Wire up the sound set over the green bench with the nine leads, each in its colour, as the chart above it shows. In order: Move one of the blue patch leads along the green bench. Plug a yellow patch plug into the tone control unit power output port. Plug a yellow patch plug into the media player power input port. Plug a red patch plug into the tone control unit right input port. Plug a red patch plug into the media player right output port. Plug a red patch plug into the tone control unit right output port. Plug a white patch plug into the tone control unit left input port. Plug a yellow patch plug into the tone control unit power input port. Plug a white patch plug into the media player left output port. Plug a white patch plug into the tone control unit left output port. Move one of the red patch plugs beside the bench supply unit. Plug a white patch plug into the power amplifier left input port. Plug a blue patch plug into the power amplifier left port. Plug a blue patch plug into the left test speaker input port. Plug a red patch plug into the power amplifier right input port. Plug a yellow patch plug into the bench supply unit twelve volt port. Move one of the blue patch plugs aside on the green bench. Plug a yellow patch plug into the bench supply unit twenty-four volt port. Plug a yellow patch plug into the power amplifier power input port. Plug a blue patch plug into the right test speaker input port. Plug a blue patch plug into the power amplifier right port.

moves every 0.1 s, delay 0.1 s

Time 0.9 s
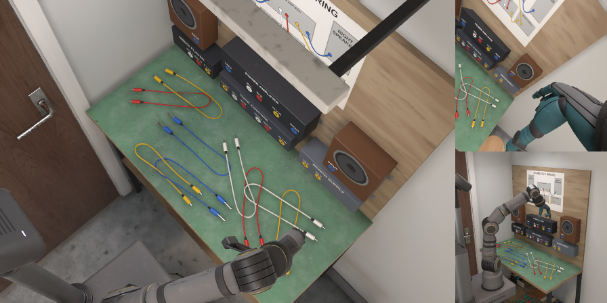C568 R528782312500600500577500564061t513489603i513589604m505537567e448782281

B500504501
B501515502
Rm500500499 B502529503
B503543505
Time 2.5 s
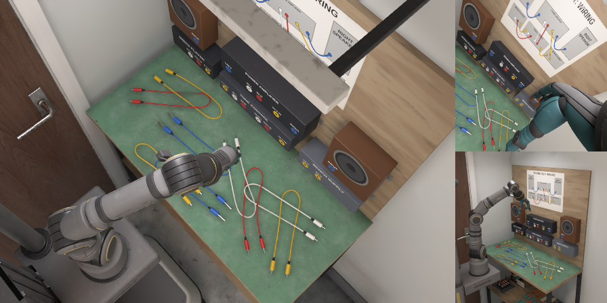C568 R496782356500600500574500567061t513489603i513589604m505537562e417782323

hold
R502501502501500500500
R502503509503500501500
R502506521507499502500
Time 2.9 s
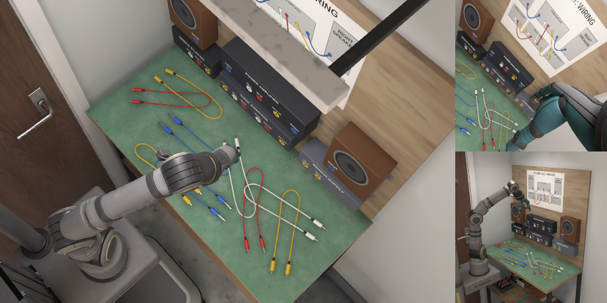C568 R495782357500600500574500567061t513489603i513589604m505537562e417782323

R502510534511498504500
R501513546515498506500
R499517557519499509500
R495520567523500512500
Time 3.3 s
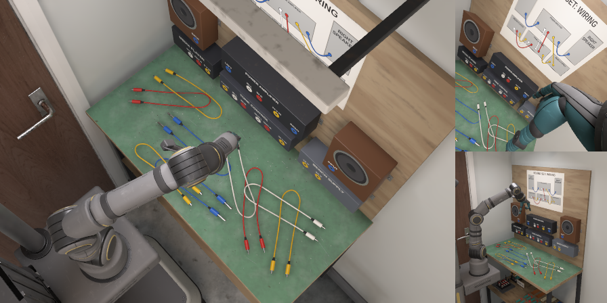C568 R496785367496599511573495568061t513489603i513589604m505537562e417782323

R489523575527502516500
R483525580530505521500
R476528583531508528500
R471531582532512534500
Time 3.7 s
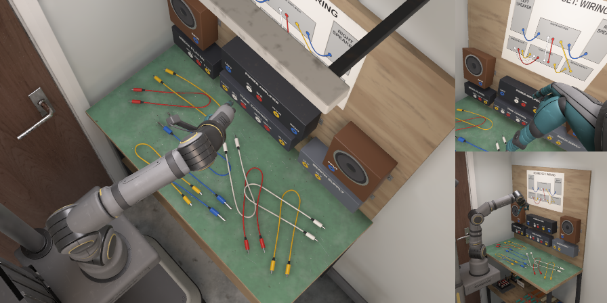C568 R491792393479589540576489564061t513489603i513589604m505537562e417782323

R468538578530517540500
R466547569527523546500
R465560557522528551500
R464576541516534554500e502501496
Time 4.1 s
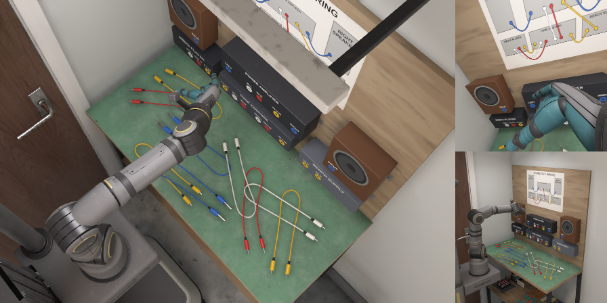C568 R480804422456553573588507548061t513489603i513589604m505537562e417782324

R465590522508539552500e503501496
R472582508501538534500e503500497
R484548503496531507500
R498506505497526486500
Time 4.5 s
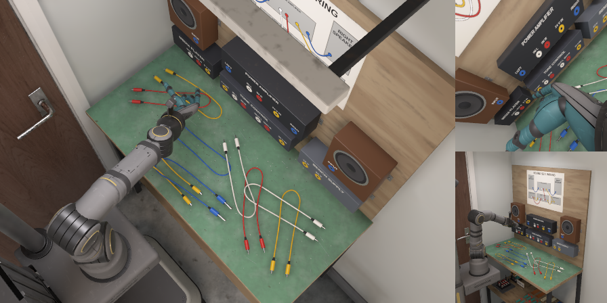C568 R468830434473518595583555513061t513489603i513589604m505537562e418782323

R509473504502528481500e502500501
R518452495512536487500e503501499
R530441476524548502500e503501495
R540441451538559517500
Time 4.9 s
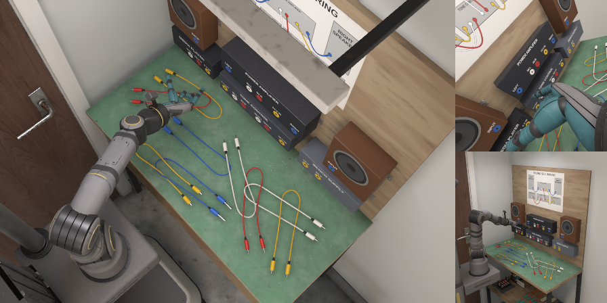C568 R472824434517514597588542478061t513489603i513589604m505537562e419782323

R540450429548566526500
R527466416550569529500
R501485427535561525500
R477509473501534515500
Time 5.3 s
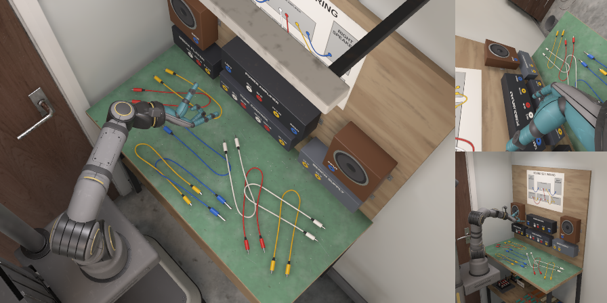C568 R485807408582486556541582460061t513489603i513589604m505537562e419783320

R463531522468502506500e484494546
R461548552449481503500
R463558555445474504500
R465563546448473505500
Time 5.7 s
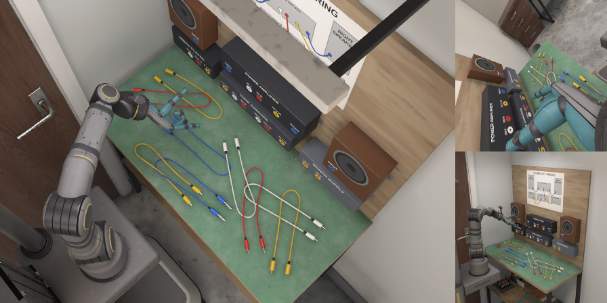C568 R473819413585511551532565431061t513489603i513589604m505537562e415781331

R468563536453474507500
R471561527458477507500e496509539
R474557520463480508500e499510534
R477551514469483508500e502510529
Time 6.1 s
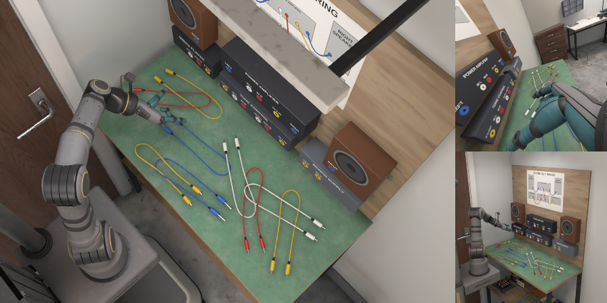C568 R461842426567549556553523418061t513489603i513589604m505537562e411783348

R481543509474485507500
R485533505480489506500
R490524502486492505500
R494514501492495503500
